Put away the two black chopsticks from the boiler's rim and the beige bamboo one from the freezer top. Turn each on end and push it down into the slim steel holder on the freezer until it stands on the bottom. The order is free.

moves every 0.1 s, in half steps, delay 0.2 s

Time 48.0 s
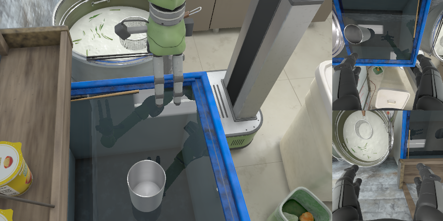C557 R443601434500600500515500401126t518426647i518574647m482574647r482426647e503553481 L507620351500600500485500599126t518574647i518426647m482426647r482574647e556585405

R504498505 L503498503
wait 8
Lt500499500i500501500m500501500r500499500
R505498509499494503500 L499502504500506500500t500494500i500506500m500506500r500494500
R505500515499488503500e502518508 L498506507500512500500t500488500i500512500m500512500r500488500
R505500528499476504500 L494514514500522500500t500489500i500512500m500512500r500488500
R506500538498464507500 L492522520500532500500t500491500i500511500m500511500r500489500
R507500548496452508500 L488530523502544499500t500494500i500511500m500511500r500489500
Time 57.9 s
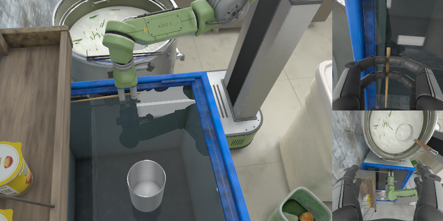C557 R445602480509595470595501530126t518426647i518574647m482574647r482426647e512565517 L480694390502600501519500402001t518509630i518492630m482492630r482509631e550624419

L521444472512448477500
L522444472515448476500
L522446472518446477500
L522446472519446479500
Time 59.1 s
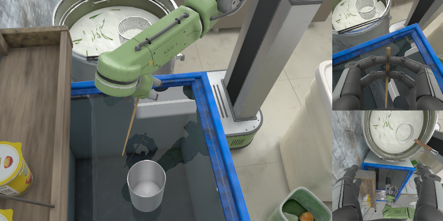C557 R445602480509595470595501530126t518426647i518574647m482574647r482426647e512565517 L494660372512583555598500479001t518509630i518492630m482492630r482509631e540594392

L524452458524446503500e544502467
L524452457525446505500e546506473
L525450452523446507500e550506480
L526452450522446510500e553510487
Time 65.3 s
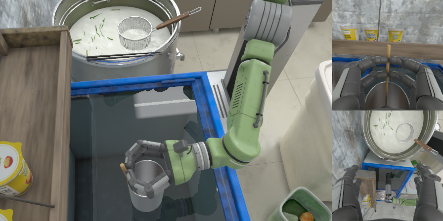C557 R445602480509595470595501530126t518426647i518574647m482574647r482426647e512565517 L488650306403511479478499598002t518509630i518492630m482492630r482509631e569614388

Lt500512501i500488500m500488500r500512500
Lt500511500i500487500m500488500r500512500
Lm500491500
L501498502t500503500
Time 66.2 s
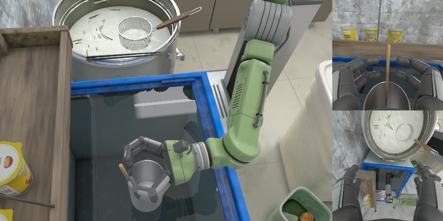C557 R445602480509595470595501530126t518426647i518574647m482574647r482426647e512565517 L488650306403511479478499598032t518524631i518476630m482476630r482524631e569614388

L514496506
L523494507
L530494509
L535492512501500497500
L542492518
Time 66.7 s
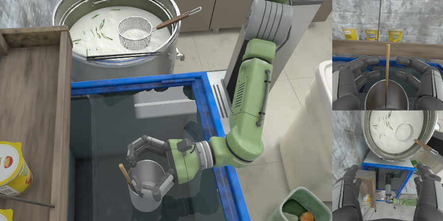C557 R445602480509595470595501530126t518426647i518574647m482574647r482426647e512565517 L490650306403511478478499598032t518524631i518476630m482476630r482524631e570615390

L532494528503502489500
L510498543505504477500
L492500553507506470500
L483502558508506466500
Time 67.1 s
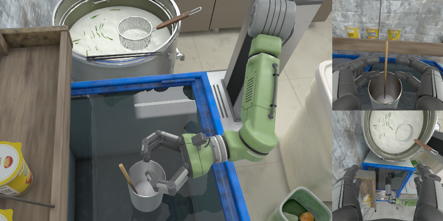C557 R446602480509595470595501530126t518426647i518574647m482574647r482426647e512565517 L498649310403515479478499598032t518524631i518476630m482476630r482524631e574616395

L479504559507508464500
L477504560508508466500
L475506560508506466500
L474508563509506463500
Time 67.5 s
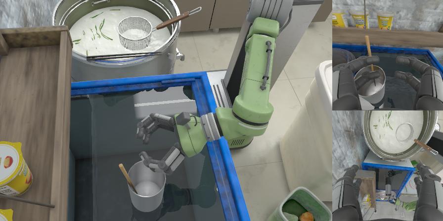C557 R445602480509595470595501530126t518426647i518574647m482574647r482426647e512565517 L495651322409540484482498598032t518524631i518476630m482476630r482524631e573614405

L472508568509506463500
L468508571507506464500
L468512577505506465500
L466514583505508465500
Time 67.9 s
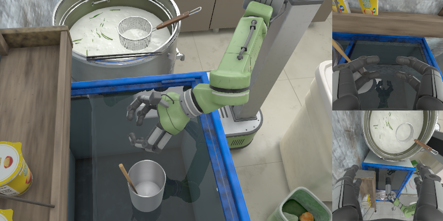C557 R445602480509595470595501530126t518426647i518574647m482574647r482426647e512565517 L490653333421560490485496599032t518524631i518476630m482476630r482524631e571610411

L464516589505508465500
L463518594504508465500
L464520598502508468500e473494515
L469522600503508470500e474498517
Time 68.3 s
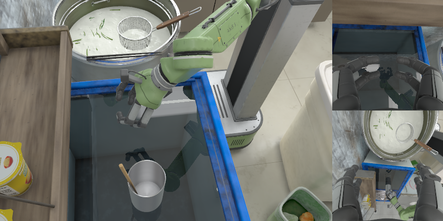C557 R445602480509595470595501530126t518426647i518574647m482574647r482426647e512565517 L482657353442581497489496599032t518524631i518476630m482476630r482524631e567606415

L474524601502508472500
L478522602499508477500
L483522604498508480500
L488524605498508482500e486508523
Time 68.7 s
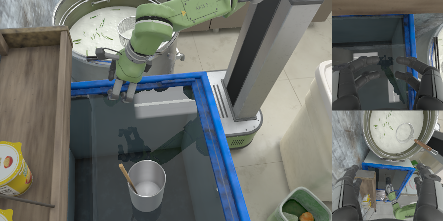C557 R445602480509595470595501530126t518426647i518574647m482574647r482426647e512565517 L475663374462593501494497600032t518524631i518476630m482476630r482524631e562605419

Re496502499 L489526604499508484500e486516523
L489526604500506485500
L485526604500504485500
L482532600500500485500
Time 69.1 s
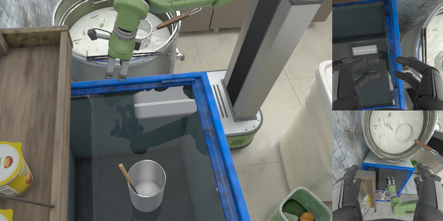C557 R445602480509595470595501530126t518426647i518574647m482574647r482426647e512565517 L472668394474597500498499600032t518524631i518476630m482476630r482524631e560606425

L474536595499494484500
L461540588501488483500
L454538574503484484500
L457536556504484486500
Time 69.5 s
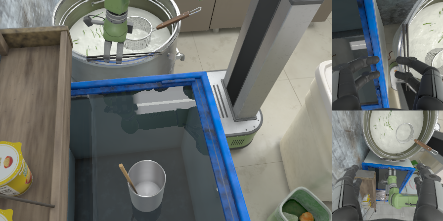C557 R445602480509595470595501530126t518426647i518574647m482574647r482426647e512565517 L468676418488599499498501600032t518524631i518476630m482476630r482524631e552605429

L467530536503486491500
L481522519503490495500
Re496498499 L492512509e477506501
Le492508501
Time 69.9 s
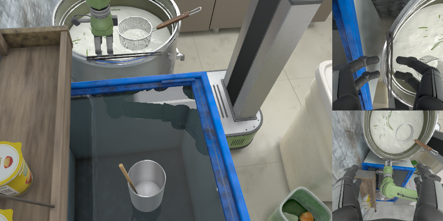C557 R445602480509595470595501530126t518426647i518574647m482574647r482426647e512565517 L460683430498600499488501599032t518524631i518476630m482476630r482524631e535603432

L502498499500500500500
L502498499
hold
L502502499t500495500i500505500m500504500r500496500
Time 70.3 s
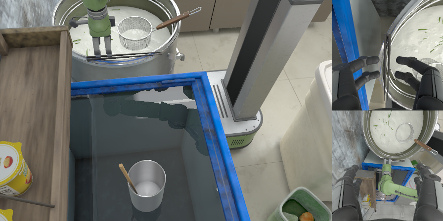C557 R445602480509595470595501530126t518426647i518574647m482574647r482426647e512565517 L458686432500600500485500599032t518524631i518476630m482476630r482524631e533603433

L502508499t500496499i500504499m500504499r500496499
L502518499t500498500i500501500m500502500r500498500
L504530499i500501499m500502499r500498499
L502534499t500497498i500507497m500507497r500493497
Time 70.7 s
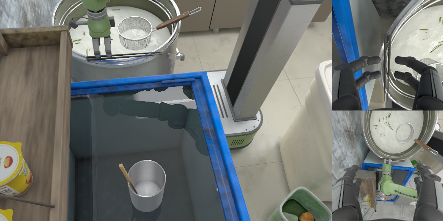C557 R445602480509595470595501530126t518426647i518574647m482574647r482426647e512565517 L457687432500600500485500599026t518521630i518479630m482479630r482521631e532603433

L502532499t500501500i500501500m500501500r500499500
L502526499t500497499i500505499m500505499r500494498
L502518499t500500501i500498502m500498502r500503502
L504512501
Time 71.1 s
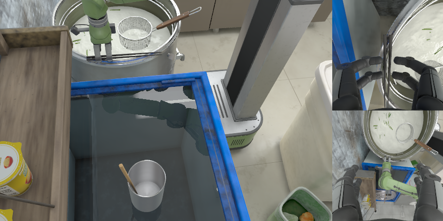C557 R445602480509595470595501530126t518426647i518574647m482574647r482426647e512565517 L458694431501600500485500599021t518519629i518482628m482483628r482517629e531606432

Lt500501501
Lm500498501
hold
Lm500498501
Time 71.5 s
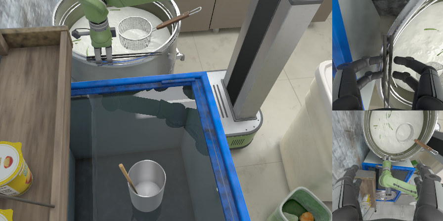C557 R445602480509595470595501530126t518426647i518574647m482574647r482426647e512565517 L457697431500600500485500599022t518519630i518481630m482482630r482519630e530606432

Lm500498501
hold
L503500497
Lm500497501
hold
Lm500497502
